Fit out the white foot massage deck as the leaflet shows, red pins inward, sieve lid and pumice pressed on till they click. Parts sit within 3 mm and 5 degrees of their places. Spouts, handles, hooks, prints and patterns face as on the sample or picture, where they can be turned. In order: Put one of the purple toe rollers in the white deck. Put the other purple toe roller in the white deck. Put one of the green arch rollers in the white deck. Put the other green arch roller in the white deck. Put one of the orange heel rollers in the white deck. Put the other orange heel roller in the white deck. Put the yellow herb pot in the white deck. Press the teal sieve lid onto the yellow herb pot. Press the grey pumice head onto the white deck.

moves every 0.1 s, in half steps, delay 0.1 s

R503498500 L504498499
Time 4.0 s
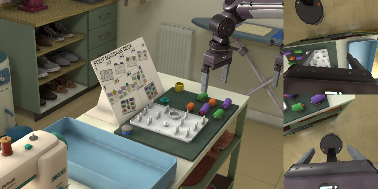C526 R657677648500600500569500573110e715557665 L568650571500600500431500427110e625565521

B501501497
B502503488
R503500500 B504506476
B506509464
B509511453
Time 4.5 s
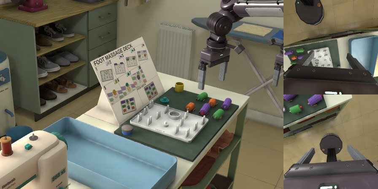C526 R659677652500600500574500568110e718557665 L565649580500600500426500432110e618565527

B511513444
B512515437
B513517432
B514517427
B514517425
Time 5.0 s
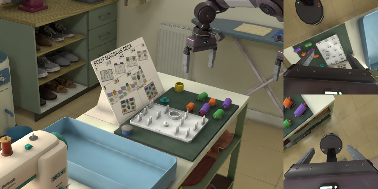C526 R668677664500600500588500547110e728557662 L559650618500600500412500453110e597564553

B514517425
B514518427
B513517431
B512515437
B511513444
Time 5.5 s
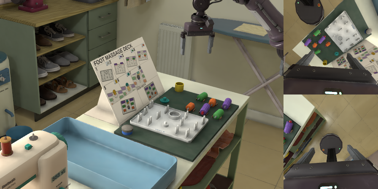C526 R680677674500600500597500524110e737557658 L563650657500600500403500476110e584564581

B509511453
B507509463
B505506474
B502503486
hold
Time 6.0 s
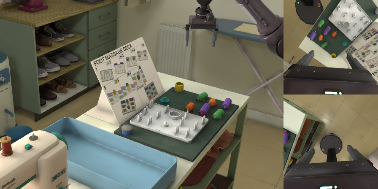C526 R688677679500600500600500509110e743557653 L570650679500600500400500491110e579564603

hold
hold
hold
hold
hold
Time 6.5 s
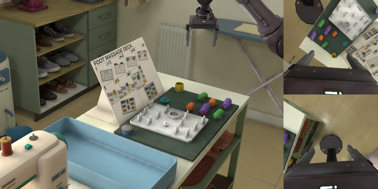C526 R688677678500600500600500509110e743557653 L570650679500600500400500491110e579565604

hold
hold
hold
hold
R502502499 L503502498
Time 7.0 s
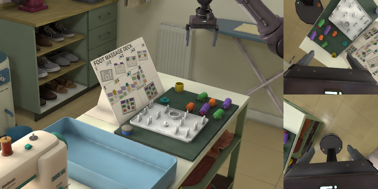C526 R688677678500600500600500509110e743557653 L570650679500600500400500491110e579565604

R502514499e497518502 L502514499e500516507
R503532498e498534501 L502530499e502532506
R503544498e497544502 L503542498e500542507
R502548499e493548507 L503548498e497546507
R502546499e495546506 L503546498e497544507
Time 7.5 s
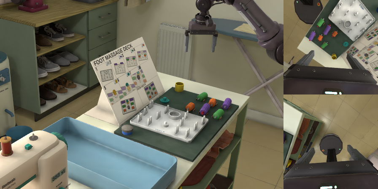C526 R688687679500600500600500509110e742566654 L570659679500600500400500491110e579573605

R503542498e498544504 L502540496e499542506
R503536498e498542501 L502534496e501540504
R502528496e502538496 L503526498e505536504
R502514496e501524494 L503512498e506522505
R503502498
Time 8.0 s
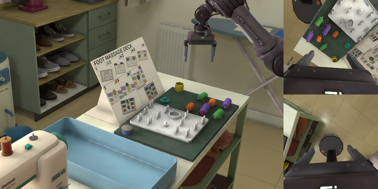C526 R688696678500600500600500509110e742575654 L570668679500600500400500491110e579582604

hold
hold
hold
L504504495500504500460
L506510491500508500460
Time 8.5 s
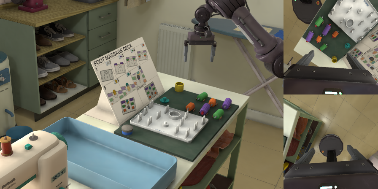C526 R688696678500600500600500509110e743575653 L570668679500600500400500492110e579583604

L513524484500514500460
L519540475500520500460
L523558464500526500460
L525572455500528500469
L529584450500528500500
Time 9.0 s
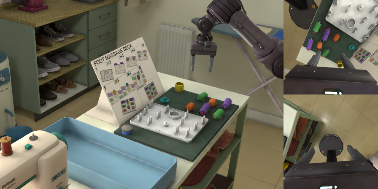C526 R688696678500600500600500509110e743575653 L574680672500600500401500510060e576587601

L531588451500526500500e478530486
L529588458500526500500e480528499
L521584468501526502500e480530509
L513572481501520502500e483528517
L507556490500514500500e485526520
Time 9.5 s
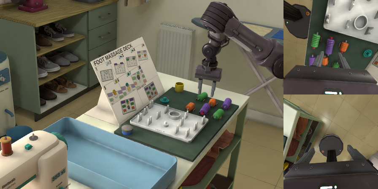C526 R688696678500600500600500509110e743575653 L580704662500600500406500535046e569595598

L503534493e490518514
L502516496e494510509
L503504498e497504507
hold
hold
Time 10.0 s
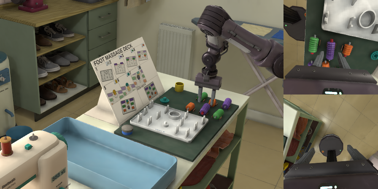C526 R688696678500600500600500509110e743575653 L581711661500600500408500539046e567599601

hold
hold
hold
L502498496
L504496495
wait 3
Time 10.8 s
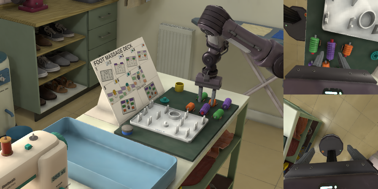C526 R688696678500600500600500509110e743575653 L581711661500600500408500539046e567599600

L502514499500502500500
L503530498
L503538498500502500500
L503536498500502500476
L503524498
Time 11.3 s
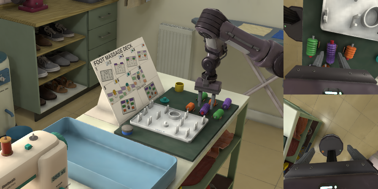C526 R688696678500600500600500509110e743575653 L581718661500600499408500540046e566603603

L503512498
hold
hold
hold
hold
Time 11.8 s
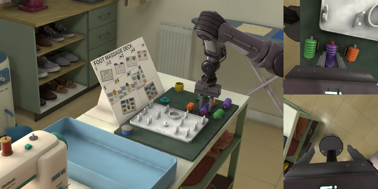C526 R688696678500600500600500509110e743575653 L581721661500600499408500540030e565605605

L502498499500500500491
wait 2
L502488496
L502474496501502502500
L499454496501508502500
L499438491500518500500e521458478
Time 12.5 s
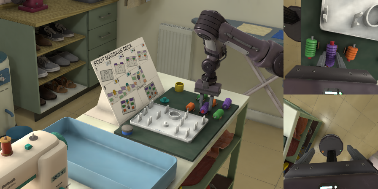C526 R688696679500600500600500509110e743575653 L581718661500600500409500541030e565604603

L493438483500538500500e528450473
L488448472500558500500e530450469
L481468462500574500500e528456470
L475488454501582502500e529464472
L469498449501582504500e530466474
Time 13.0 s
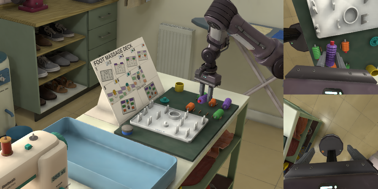C526 R688696678500600500600500509110e743575653 L578705655500600500435500576030e573590594

L468498444500582507500e525478465
L469496446500584507500e512494455
L473498451500584507500e508502455
L477506460499580508500e503508466
L484512470497570507500e498510477
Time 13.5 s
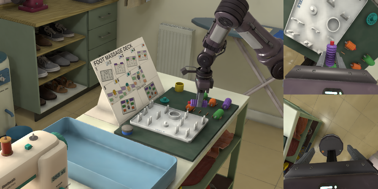C526 R688696678500600500600500509110e743575653 L568705640494600503516498599030e579586581

L492514481498552504500e495508493
L496516491500530503500
L499512496500514503500
L503506498
L503502498
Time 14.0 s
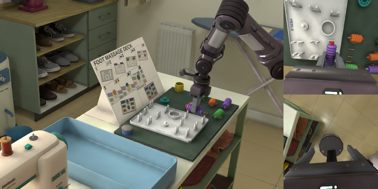C526 R688696679500600500600500509110e743575653 L566709637493600504549500587030e578587580

hold
hold
hold
L503504500500498500500
L503512500501496502500
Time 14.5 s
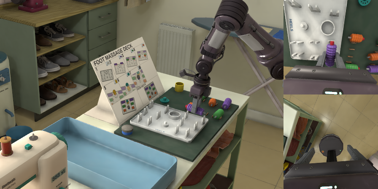C526 R688696678500600500600500509110e743575653 L566710637492600504548500588030e577588581

L504512499501496502500
L507510495500498500500
L507512495498500494500
L503514498496500491500
L500518497493500490500
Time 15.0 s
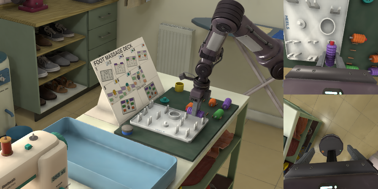C526 R688696678500600500600500509110e743575653 L566713637495600503547500588030e575590582

L500522497494500492500
L502518499
L502512499
hold
hold
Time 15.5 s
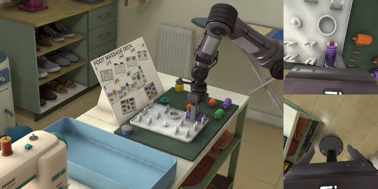C526 R688696678500600500600500509110e743575653 L566718637499600500547500588030e572594585

hold
hold
L502500499500500500514
hold
hold
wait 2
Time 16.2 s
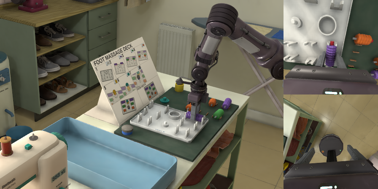C526 R688696678500600500600500509110e743575653 L566718637499600500547500588040e571594585

hold
L503492498
L503482498
L506468501502494499500
L512452506500484500503
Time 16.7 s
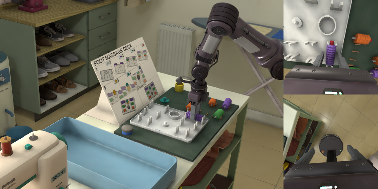C526 R688696678500600500600500509110e743575653 L566716637499600500546500589044e572593585

L525450519500466500500
L543462536500444500500
L560478553499432498500
L576492569499426498500
L577498568500430500500e452568561
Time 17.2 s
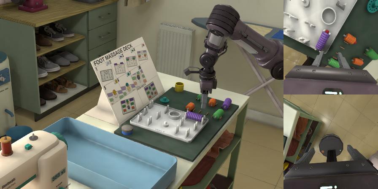C526 R688696678500600500600500509110e743575653 L577706647500600500502500600047e572594584

L564500555500444500500e464562560
L555498547500456500500e473550556
L551496545501458502500e489524564
L555496550501450502500e517470583
L567498560500440500500e536446602
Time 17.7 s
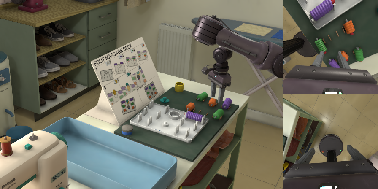C526 R688696678500600500600500509110e743575653 L595706664499600500448500585047e565605605

L573502561502434499500e539462600
L563508551502432499500
L543510536502442499500
L524514520502460499500
L512514506502478499500
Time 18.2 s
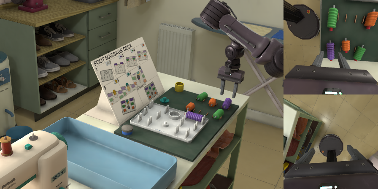C526 R688696679500600500600500509110e742575653 L609709676500600499412500548047e572600623

L506508501
L503504500
hold
hold
hold
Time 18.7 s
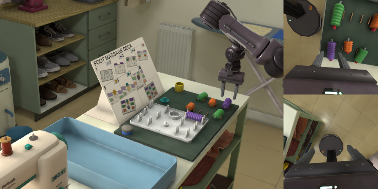C526 R688696679500600500600500509110e743575653 L610711677500600500409500542047e573601626

hold
L502514499500498500500
L500530500500496500500
L500538500500496500500
L501538502501496502475
L502526499
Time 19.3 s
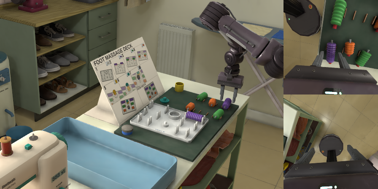C526 R688696678500600500600500509110e742575653 L610717677500600500408501540047e573603629

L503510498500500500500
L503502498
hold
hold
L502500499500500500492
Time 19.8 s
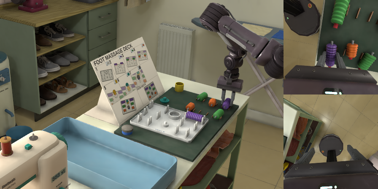C526 R688696678500600500600500509110e743575653 L610721677500600500408500539030e574604631

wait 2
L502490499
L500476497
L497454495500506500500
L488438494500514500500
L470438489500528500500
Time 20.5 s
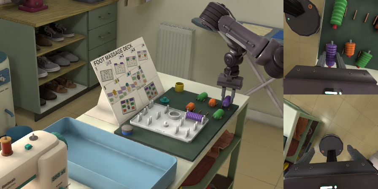C526 R688696679500600500600500509110e742575653 L609716677500600500409500541031e573602628

L450450484500542500500
L423470481500552500500
L402488476500558500500
L389496471500562500500
L381498467500562500500
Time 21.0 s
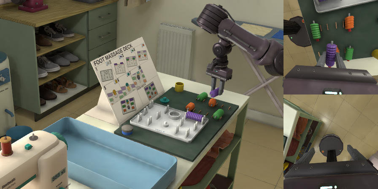C526 R688696678500600500600500509110e742575653 L589705673501600500438501578030e566602607

L375498466499560498500e498496460
L374498464499560498500e508482480
L375498466500562497500
L378498466500562497500
L385498469500562497500
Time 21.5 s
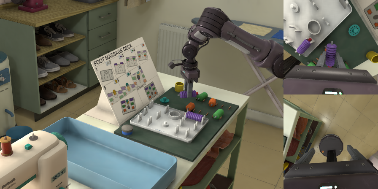C526 R688696678500600500600500509110e743575653 L553705664505600498492502600030e567600600

L397498472501560494500
L418504477501556494500
L440508481502552496500
L466512487502538499500
L485514493503522500500
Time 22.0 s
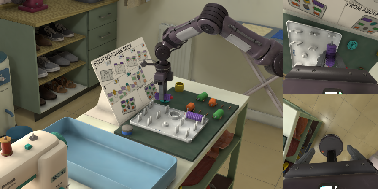C526 R688696679500600500600500509110e743575653 L530706659508600496540501592030e568599608

L498512497
L502506496500502500500
L503502498
hold
hold
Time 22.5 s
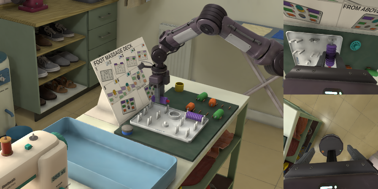C526 R688696678500600500600500509110e743575653 L528709658508600495549500587030e568601609

hold
hold
hold
L503496498
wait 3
L503502498
L503508498
L500510500
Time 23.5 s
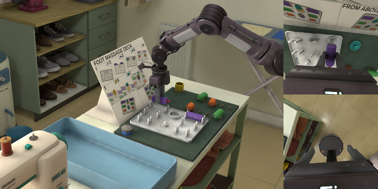C526 R688696678500600500600500509110e743575653 L528710658508600495549500587030e568601609

L498510501501500502500
L499512498505500507500
L502512496505500511500
L505516497505500511500
L506522498506500508500
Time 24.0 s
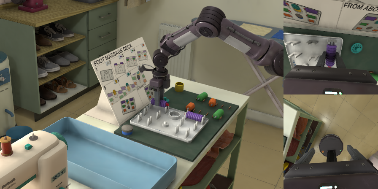C526 R688696678500600500600500509110e743575653 L528715659501600499549500587030e566603607

L505518497
L502512496
hold
hold
hold
L503500498500500500514
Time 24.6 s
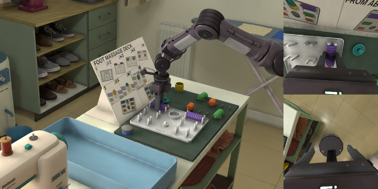C526 R688696678500600500600500509110e743575653 L528718659500600501549500587030e565604606

hold
hold
hold
hold
hold
L503490498
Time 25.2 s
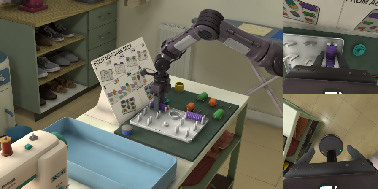C526 R688696679500600500600500509110e743575653 L528718659500600500549500587044e565604606

L503480498
L507466500500494500500
L515452504500486500503
L526450513500474500500
L545464525500460500500
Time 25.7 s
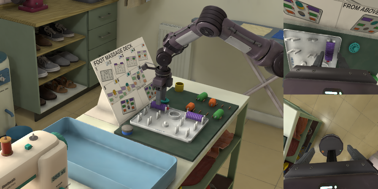C526 R688696678500600500600500509110e743575653 L530710660500600501542500591044e567601604

L563480537497450500500e500502510
L577492546497446500500e497508520
L590498554500444500500e496514525
L596498559500444500500
L598498558500444500500
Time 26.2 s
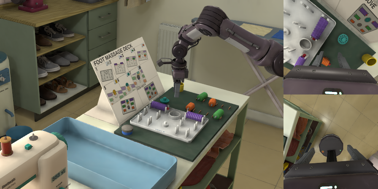C526 R688696679500600500600500509110e743575653 L553707674500600500488500599047e567602608

L598498558500444500500
L592498557500444500500
L587498554502442499500
L574500546502444499500
L559506534500450500500
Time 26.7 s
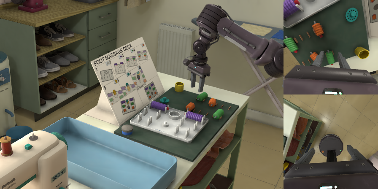C526 R688696679500600500600500509110e743575653 L577707689500600499438500579047e570603622

L541512523500460500500
L523514511502474499500
L510512503502486499500
L503508500
L502504499
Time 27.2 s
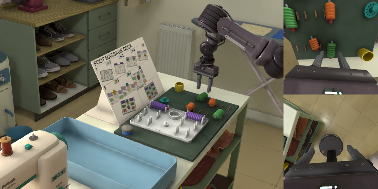C526 R688696678500600500600500509110e743575653 L583711693500600499423501563047e571605627

hold
hold
hold
L500514497
L500530497
L500538497
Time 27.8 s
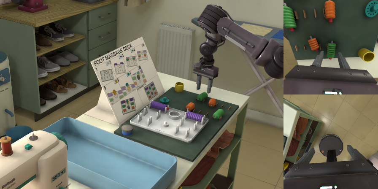C526 R688696678500600500600500509110e743575653 L583713693500600500423500563047e571606628

L502536499501500502475
L502524499
L502510499
L502502499
hold
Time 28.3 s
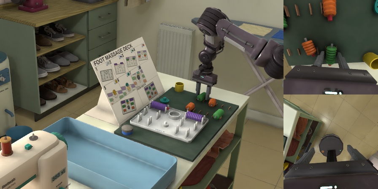C526 R688696679500600500600500509110e743575653 L583721693500600500423500563036e572609631

L502498496
hold
L502498499500500500492
L502498499
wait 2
L502488496
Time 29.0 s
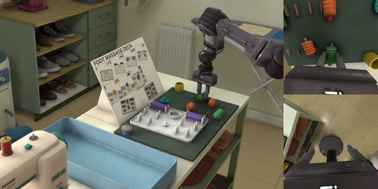C526 R688696678500600500600500509110e743575653 L583721693500600500423500563030e572609631

L502476496
L499454496500504500500
L493438490500510500500
L478438479500522500500
L460448464500536500500
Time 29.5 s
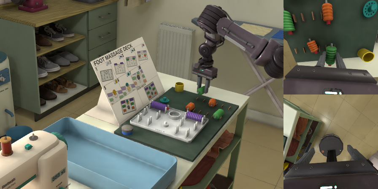C526 R688696679500600500600500509110e743575653 L581710692500600501427500568030e571605627

L443468450500544500500
L426488437498548501500
L414498426499550498500
L409498423498550497500e487506440
L409498420498550497500e496496449
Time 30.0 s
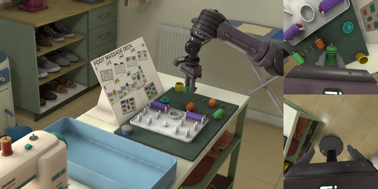C526 R688696678500600500600500509110e743575653 L561705676502600500463501593030e566605609

L406496419498552497500e502486462
L405498418499552496500e507482475
L406498419499550496500
L414498424499550496500
L424498431501550494500
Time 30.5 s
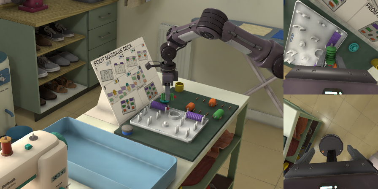C526 R688696678500600500600500509110e743575653 L534705655506600497511502599030e566601599

L439504445501548494500
L457508460501544494500
L475514476500530497500
L490516485500516500500
L499512491500508500500
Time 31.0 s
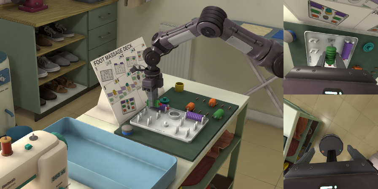C526 R688696679500600500600500509110e743575653 L520708644509599495546500589030e567601602

L500506497
hold
hold
hold
L506504498
L506510501501502502500
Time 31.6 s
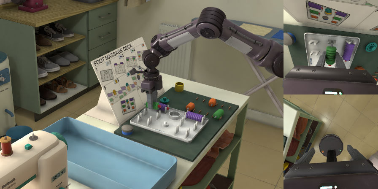C526 R688696678500600500600500509110e743575653 L520710643509599495548500588030e566602602

L501512502
L497510500501500502500
L499510498503500505500
L502512499506500513500
L505516497506500513500
